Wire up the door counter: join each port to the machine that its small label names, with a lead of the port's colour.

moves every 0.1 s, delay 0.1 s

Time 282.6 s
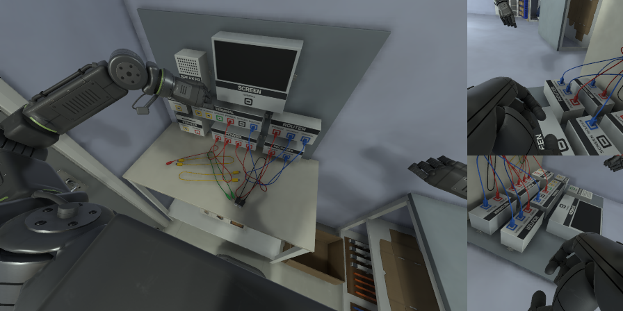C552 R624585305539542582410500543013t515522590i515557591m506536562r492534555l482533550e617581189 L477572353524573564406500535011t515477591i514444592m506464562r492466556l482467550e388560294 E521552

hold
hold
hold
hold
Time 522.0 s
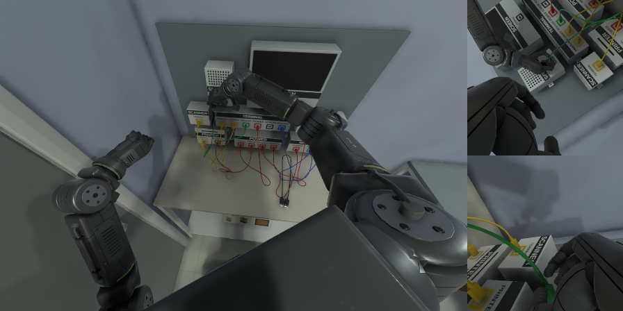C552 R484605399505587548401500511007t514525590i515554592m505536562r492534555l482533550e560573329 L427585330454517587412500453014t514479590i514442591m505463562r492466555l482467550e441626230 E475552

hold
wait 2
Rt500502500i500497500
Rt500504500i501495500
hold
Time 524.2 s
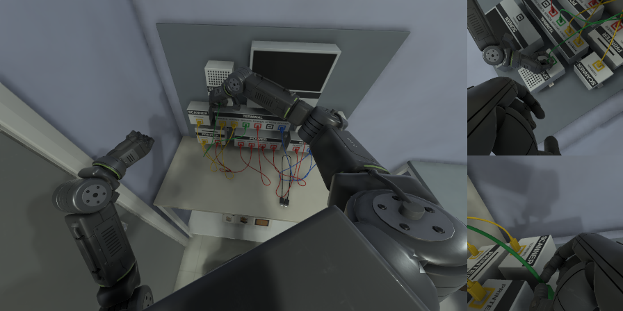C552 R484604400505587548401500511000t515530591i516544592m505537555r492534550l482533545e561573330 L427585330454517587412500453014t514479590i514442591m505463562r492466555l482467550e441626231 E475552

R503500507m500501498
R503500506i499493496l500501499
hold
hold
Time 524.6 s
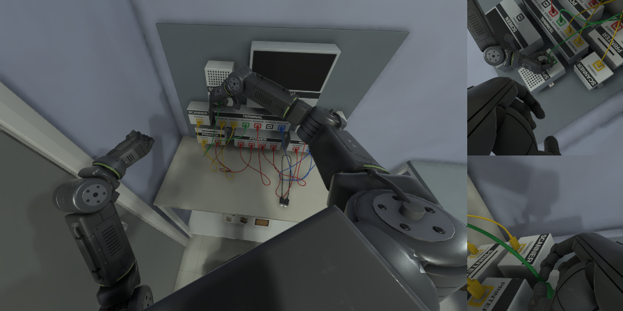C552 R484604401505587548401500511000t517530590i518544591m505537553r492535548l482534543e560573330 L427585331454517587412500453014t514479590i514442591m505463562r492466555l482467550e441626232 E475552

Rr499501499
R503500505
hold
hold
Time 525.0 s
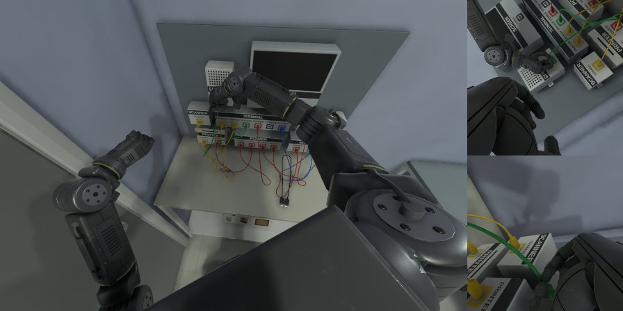C552 R485604401505587548401500511000t515530590i516545592m505538553r491535547l482535543e560573330 L427585331454517587412500453014t514479590i514442591m505463562r492466555l482467550e441626231 E475552

hold
hold
hold
R501499500
R500498498
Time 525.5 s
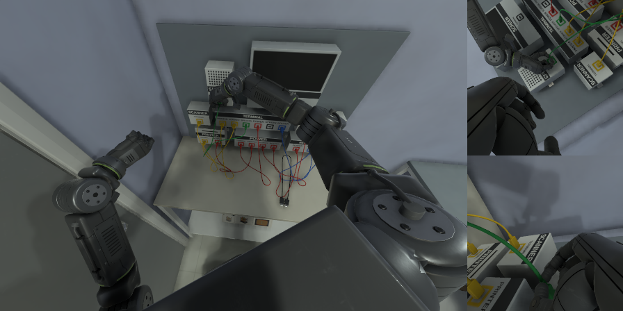C552 R484604401505587548401500511000t515530590i516545592m505538553r491535547l482535543e560573330 L427585331454517587412500453014t514479590i514442591m505463562r492466555l482467550e441626231 E475552

R500498496
R500498496
Rt500506497i501493496r500501500
Rt500504499i501495498
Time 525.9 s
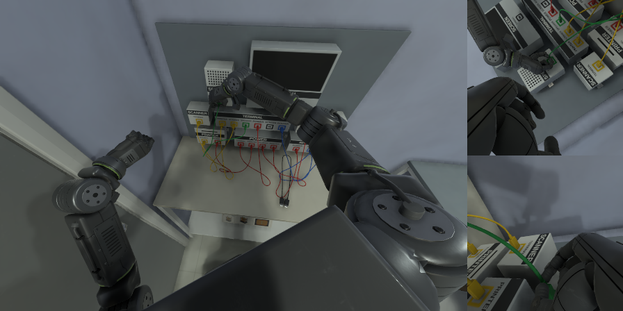C553 R484604400505587548401500511000t515530590i516545592m505537553r491535547l482535543e560573329 L427585330454518587412500453014t514479590i514442591m505463562r492466555l482467550e441626230 E475552

Ri501496498m500500502r500500501l500500501
Rr500499502
Rm500500503l500500502
Rt501503498
Rt500498500i500502499m500499503r500500502
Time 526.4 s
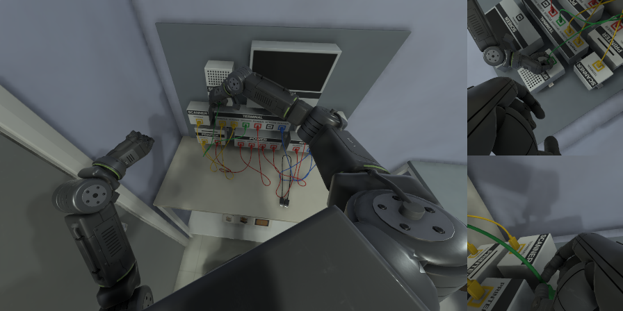C552 R484604400505587548401500511000t514530591i516545593m505537555r491535549l481535544e560573329 L427585330454517587412500453014t514479590i514442591m505463562r492466555l482467550e441626230 E475552

Rt498488502i498515500m500499504r500500503l500500502
Rt497482501i497522499m500499506r500499503l501498504
Rt498483500i497520499m500500505r500500502l500499503
Rr500500502
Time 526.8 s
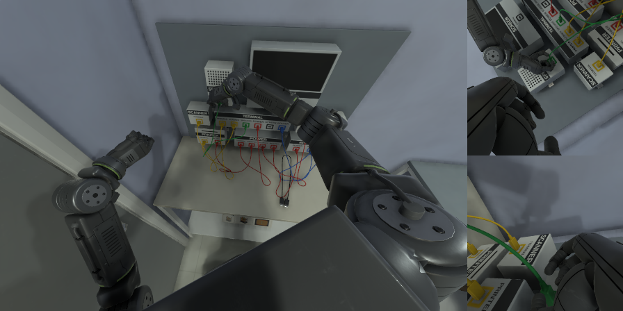C552 R484604400505587548401500511019t512517592i514561592m505536560r491534552l482533548e560573329 L427585330454517587412500453014t514479590i514442591m505463562r492466555l482467550e441626230 E475552

Rl500500501
Rt501498499r500500502
Rl501500501
hold
R499497497r500499501
R499490492
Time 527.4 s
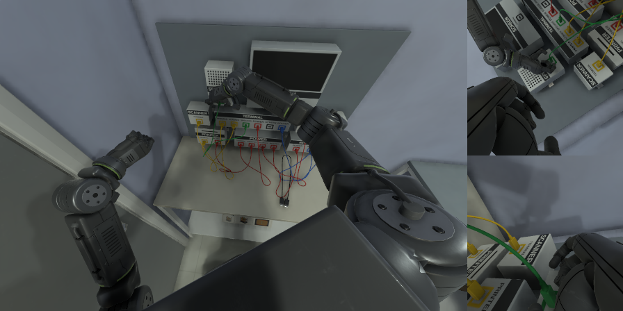C552 R484604400505587548401500511030t513510591i513569591m505537562r491535555l482533549e560573329 L427585330454517587412500453014t514479590i514442591m505463562r492466555l482467550e441626230 E475552

R498482485l500499501
R497477472
R496478460498500500500e516491499
R499492451492500501500e517497497
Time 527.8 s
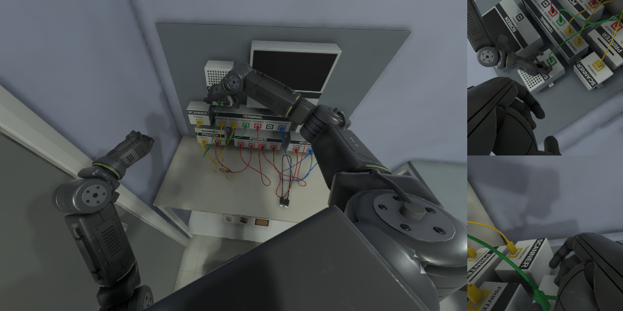C553 R483600395505587548401500511030t513510591i513569591m505537562r491534555l482533550e563572329 L427585330454517587412500453014t514479590i514442591m505463562r492466555l482467550e441626230 E475552

R502510447486501502500e518504494
R509528449481503503500
R516538454480506505500
R523543458480509506500
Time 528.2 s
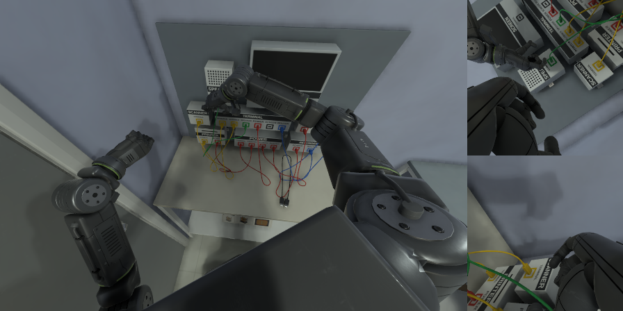C552 R484601378504593537401499513030t513510591i513569591m505537562r491534555l482532550e570572327 L427585330454517587412500453014t514479590i514442591m505463562r492466555l482467550e441626231 E475552

R528545459481511507500
R531544460482513507500
R531544461483513507500
R531544461483514507500
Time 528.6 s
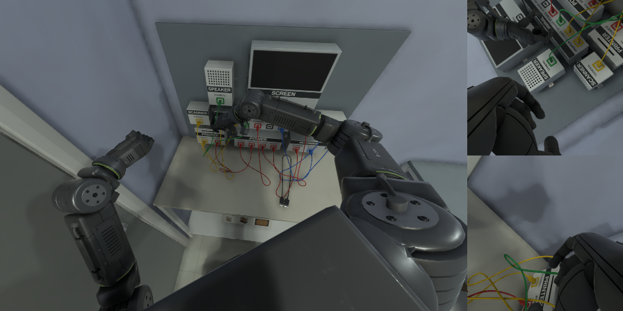C552 R493616363500599515403496525030t513510591i513569591m505537562r491534555l482532550e582578319 L427585330454517587412500453014t514479590i514442591m505463562r492466555l482467550e441626231 E475552

R530545461483513507500
R530544461483513507500
R531544461483513507500
R531544461484514507500
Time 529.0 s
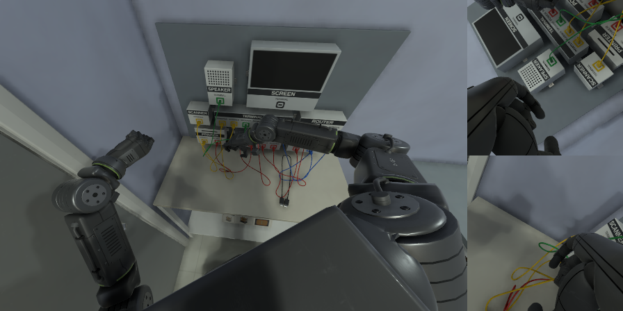C552 R503632350492600495409494542030t513510591i513569591m505537562r491534555l482532550e594579310 L427585330454517587412500453014t514479590i514442591m505463562r492466555l482467550e441626231 E475552

R531545461484514507500
R530546462485517506500
R528546465487520503500
R520539472493523498500
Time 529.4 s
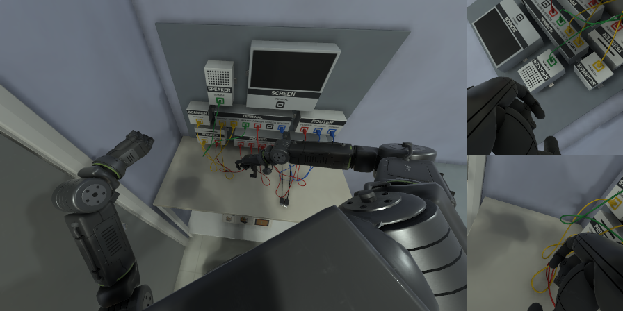C552 R514648336481596479419497558030t513510591i513569591m505537562r491534555l482532550e603578302 L427585330454517587412500453014t514479590i514442591m505463562r492466555l482467550e440626231 E475552

R510531481500525492500
R502523491506526488500
R497517498509528486500e489541479
R496514502510528485500
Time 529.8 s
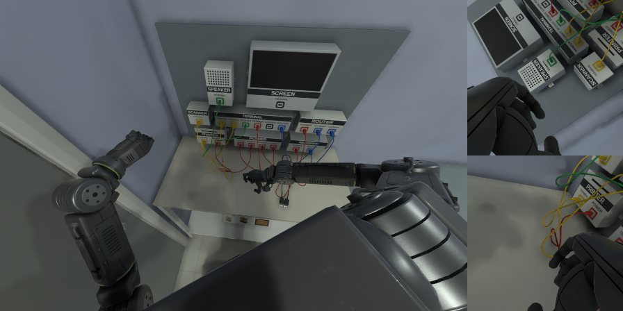C552 R519661329481596480439504579030t513510591i513569591m505537562r491534555l482532550e605585294 L427585331454517587412500453014t514479590i514442591m505463562r492466555l482467550e440626231 E475552

R495513503511527485500
R495511503509524486500
R496509501508519488500
R497505500505512492500
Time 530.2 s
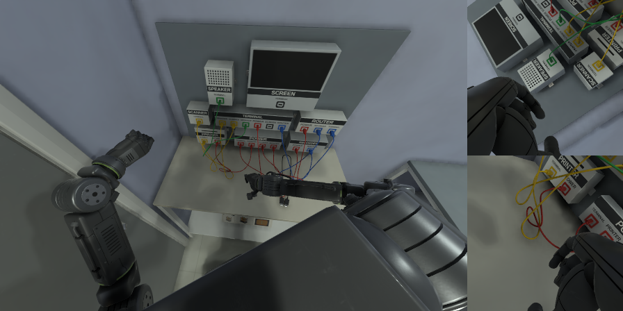C552 R519666330493600495467502594030t513510591i513569591m505537562r491534555l482532550e598599288 L427585331454517587412500453014t514479590i514442591m505463562r492466555l482467550e441626231 E475552

R498502499
hold
hold
hold
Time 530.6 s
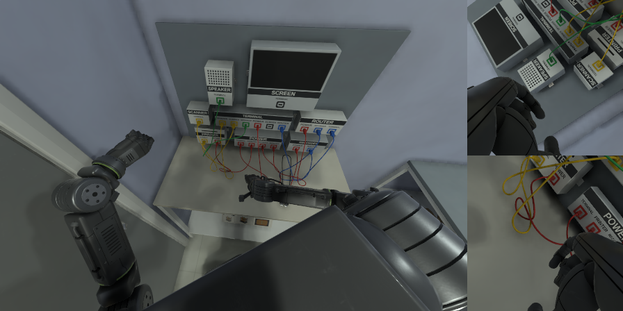C552 R518667330500600500478500597030t513510591i513569591m505537562r491534555l482532550e594605286 L427585331454517587412500453014t514479590i514442591m505463562r492466555l482467550e441626231 E475552

hold
hold
R499500500
hold
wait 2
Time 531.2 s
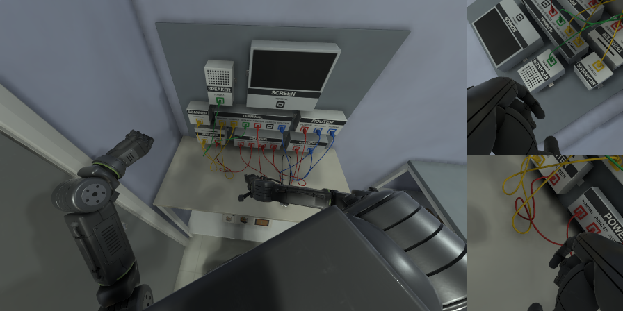C552 R518668331500600500477500597030t513510591i513569591m505537562r491534555l482532550e594605286 L427585331454517587412500453014t514479590i514442591m505463562r492466555l482467550e441626231 E475552

R500499499
B501500494
B503500481
B506500466
B508500452
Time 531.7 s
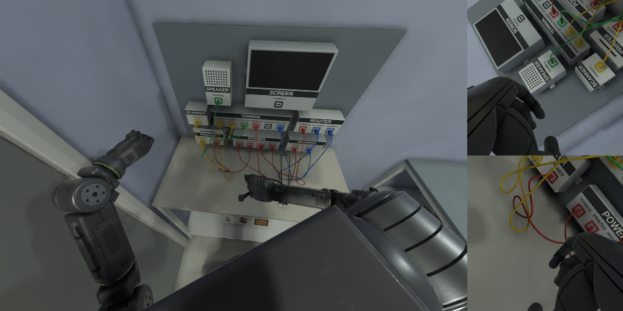C552 R518667331500600500477500597030t513510591i513569591m505537562r491534555l482532550e594605286 L427585331454517587412500453014t514479590i514442591m505463562r492466555l482467550e441626232 E475552

B510500441
B512500433
B513500427
B513499424
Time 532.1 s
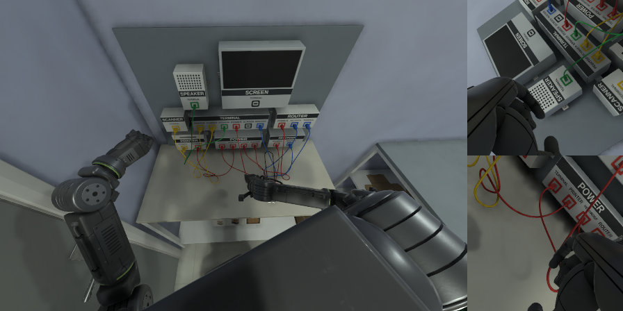C552 R518668331500600500477500597030t513510591i513569591m505537562r491534555l482532550e594605286 L427585331454517587412500453014t514479590i514442591m505463562r492466555l482467550e441625232 E475552

B512499425
B512499429
B511500435
B509500444
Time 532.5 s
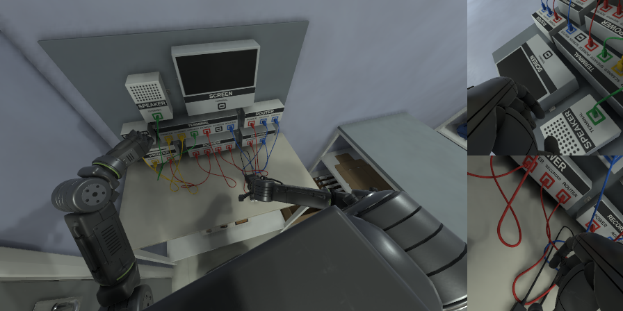C552 R518668331500600500477500597030t513510591i513569591m505537562r491534555l482532550e594605285 L427585331454518587412500453014t514479590i514442591m505463562r492466555l482467550e441626231 E475552

B507500456
B505500470
B503500485
hold
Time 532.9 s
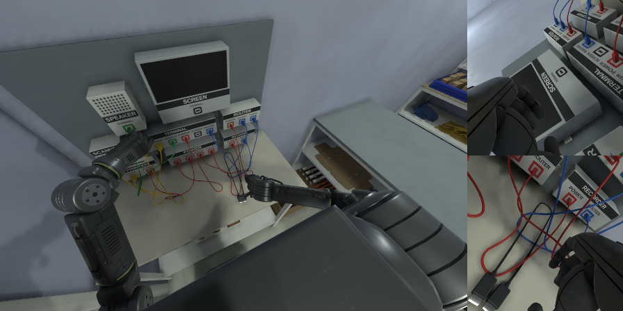C552 R518668331500600500477500597030t513510591i513569591m505537562r491534555l482532550e594605285 L427585330454517587412500453014t514479590i514442591m505463562r492466555l482467550e441626231 E475552

hold
B500500500
R500503499e499504500 L499503499e500503501
R500509499e500510500 L500509499e500510501
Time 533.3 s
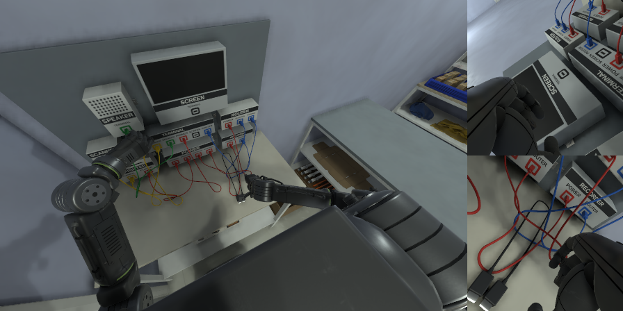C552 R518668331500600500477500597030t513510591i513569591m505537562r491534555l482532550e594605286 L427585331454517587412500453014t514479590i514442591m505463562r492466555l482467550e441626231 E475552

R500516499e500517500 L500516499e500517501
R500518499e500519501 L500518498e500519501
R500513499e500515501 L500514498e499515501
Le499507501
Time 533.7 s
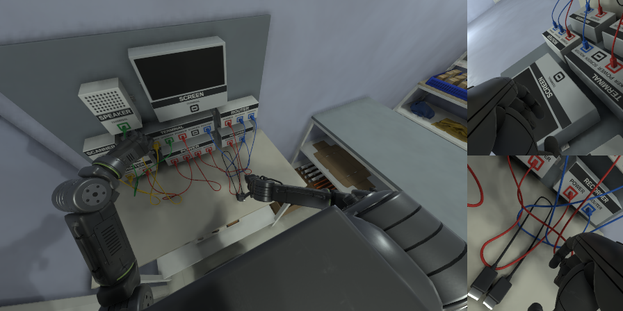C552 R518668331500600500477500597030t513510591i513569591m505537562r491534555l482532550e594605286 L427585331454518587412500453014t514479590i514442591m505463562r492466555l482467550e441626231 E475552

hold
hold
R492512495500498499500
R485523491501496498500
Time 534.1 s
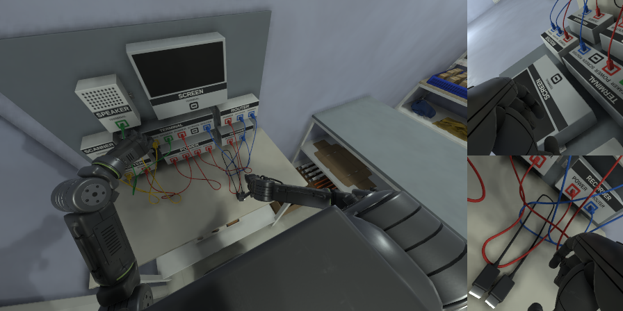C552 R518667331500600500477500597030t513510591i513569591m505537562r491534555l482532550e594605286 L427584331454517587412500453014t514479590i514442591m505463562r492466555l482467550e441626231 E475552

R480529489501495498500
R482528489501495498500 L499499499
R487523492
R493517495500498499500
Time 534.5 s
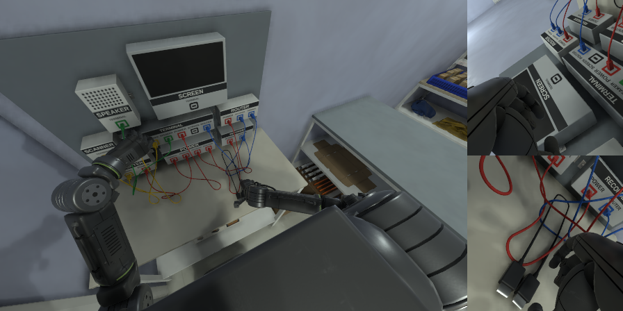C552 R513676328502600501473500596030t513510591i513569591m505537562r491534555l482532550e588611284 L427585331454517587412500453014t514479590i514442591m505463562r492466555l482467550e441626231 E475552

R497513497
R499510498
R500507499
hold
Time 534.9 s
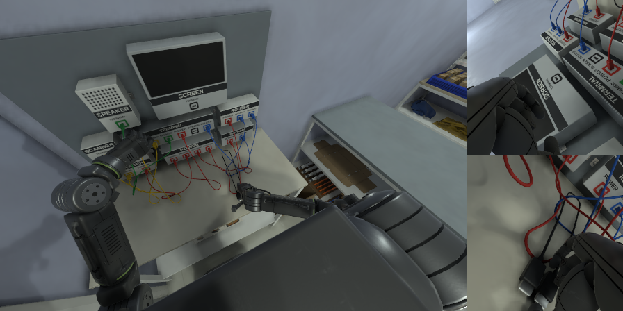C552 R511682327503600501471500596030t513510591i513569591m505537562r491534555l482532550e585613282 L427584331454517587412500453014t514479590i514442591m505463562r492466555l482467550e441625232 E475552

hold
hold
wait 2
R500500499t499500500e497506486
Re493514470
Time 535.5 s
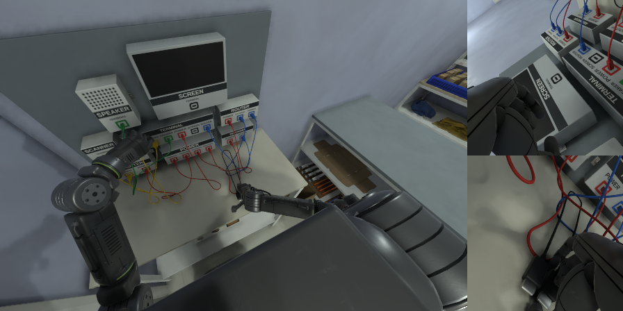C552 R511683327503600501471500596030t513510591i513569591m505537562r491534555l482532550e585613282 L427584331454517587412500453014t514479590i514442591m505463562r492466555l482467550e441625232 E475552

Ri500500501e487520457
Re482521452
Re476520450
Re471518450
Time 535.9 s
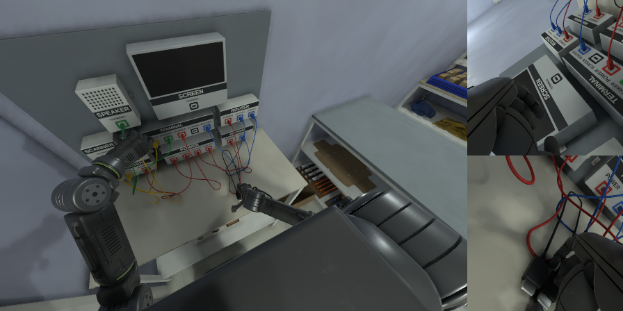C552 R511682327503600501471500596030t512510591i513569592m505537562r491534555l482532550e581619270 L427584331454517587412500453014t514479590i514442591m505463562r492466555l482467550e440626232 E475552

Re468515454
hold
Re487504484
hold
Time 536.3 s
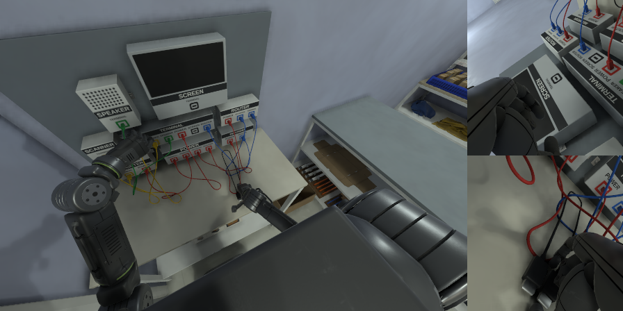C552 R511683327503600501471500596030t512510591i513569592m505537562r491534555l482532550e572624255 L427585331454517587412500453014t514479590i514442591m505463562r492466555l482467550e441626232 E475552

hold
hold
hold
Rt501505500i500495500
hold
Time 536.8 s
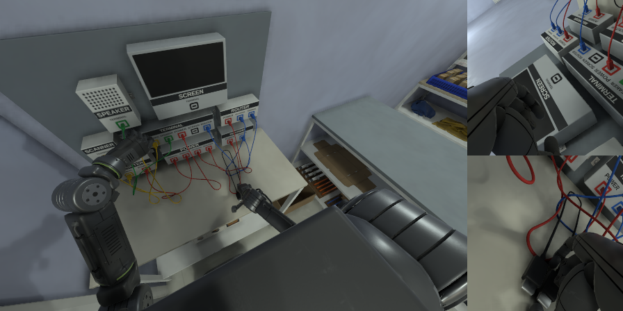C552 R511683327503600501471500596030t512510591i513569592m505537562r491534555l482532550e571625254 L427585331454517587412500453014t514479590i514442591m505463562r492466555l482467550e441626232 E475552

Ri501495500
Rt501503500i501495500
R500500499t500501500i500499500
Ri500498499m500500499l501500499
Rt500503499i501495499m500500497r500500497l501500498
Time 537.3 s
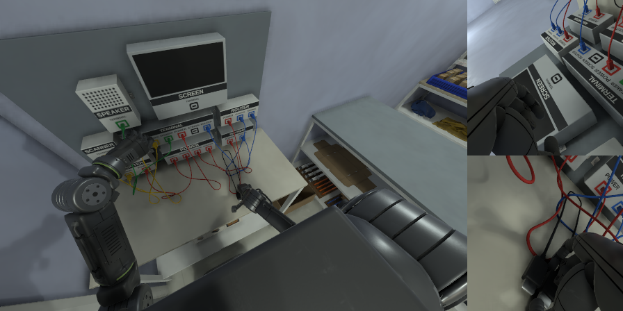C552 R511683327503600501471500596023t513514591i514564591m505537562r491534555l482532550e571625254 L427585331454517587412500453014t514479590i514442591m505463562r492466555l482467550e441626232 E475552

hold
Rt501505499i501494499m500500497l501500498
Rm500500497r500500498l501500498
Rr500500498
Rt500505499m500500497r500500498l500500498
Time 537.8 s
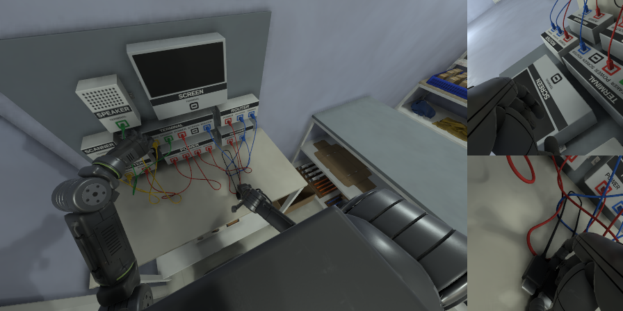C552 R511683327503600501471500596022t514515590i514562591m505537558r492533552l483532547e571625254 L427585331454517587412500453014t514479590i514442591m505463562r492466555l482467550e441626232 E475552

Rr500500498l500500498
hold
R505500502500497500500t500502500i500497500m500501498r500501498l500501499
R516500508500492500500m500501499r500501499
R527500514501487500500m500500501r500502500l500501500
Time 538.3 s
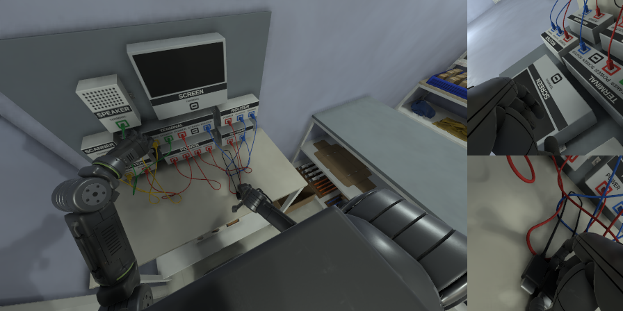C552 R512683328503600501469500595022t514515591i514563591m505537555r492534549l482533545e571625254 L427585331454517587412500453014t514479590i514442591m505463562r492466555l482467550e441626232 E475552

R534500517500483500500t500503499
R535500519500481500500i501496499
R534500520500479500500t500504499i501495499
R533500520500477500500m500500499r500500499l500501499
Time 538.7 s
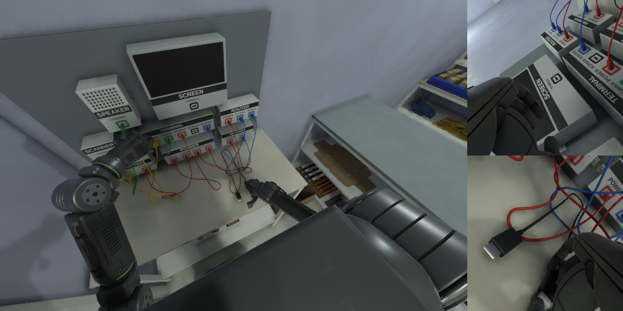C552 R522683334503600502450500587022t514515591i514563591m505537556r492535550l482534545e584618263 L427585331454517587412500453014t514479590i514442591m505463562r492466555l482467550e440626232 E475552

R533500520500476500500t500505499i500494499m500501498r500500498
R533500521500475500500m500500498
R532500523499476500500m500501498r500501498l500501499
R531500524499477500500
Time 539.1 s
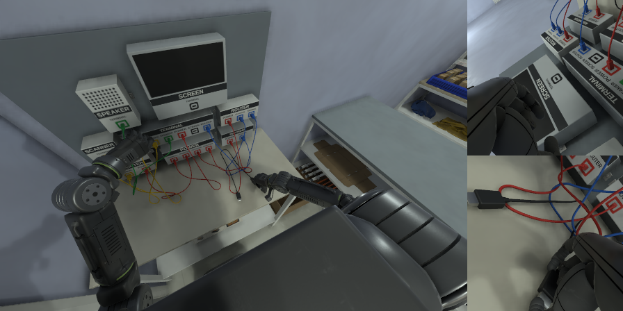C552 R533683341503600503427500568022t514515591i514562591m505537554r492535548l482535544e597605279 L427585331454517587412500453014t514479590i514442591m505463562r492466555l482467550e441626232 E475552

R531500525500480500500e504461548
R531500526500482499500e499477530
R527500524500484500500e495494514
R520499519500486500500
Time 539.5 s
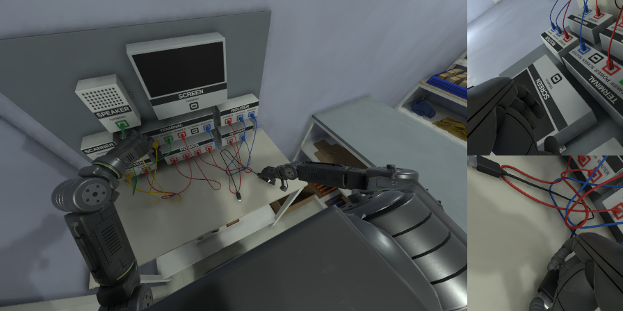C552 R544683350503600503413501549022t514515591i514562591m505538553r492536547l482535543e600591295 L427585331454517587412500453014t514479590i514442591m505463562r492466555l482467550e441625231 E475552

R511499511500490501500
hold
hold
hold
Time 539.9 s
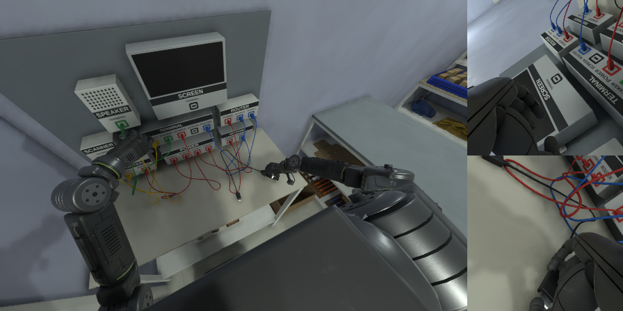C552 R548683354501600503408500539022t514515591i514562591m505538553r492536547l482535543e599592296 L427584331454517587412500453014t514479590i514442591m505463562r492466555l482467550e440625231 E475552

hold
Rt500504499i501496499
Rt500501500i500499500
Rt500499500i500501500
Rt500498500i500501500
Rt499498500i500502500
Rt499497500i499503500
Rt498496500i499505500m500499502r500500501l500500501
